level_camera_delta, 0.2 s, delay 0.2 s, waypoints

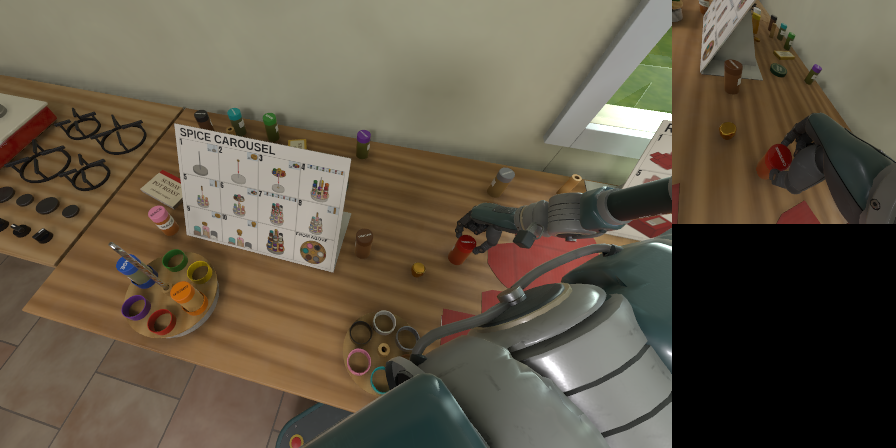R 313 648 364, -17 98 -11, -58 -1 82, 22, tips 15 20 124, 15 71 125, 7 43 67, -10 40 60, -21 41 54. Base. Head -29 57. Camera 742, 0 84 54, 100 0 0

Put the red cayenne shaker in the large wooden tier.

R488473499500500500486t502520496i503480495m500500497r500501497l500500498 B500500500
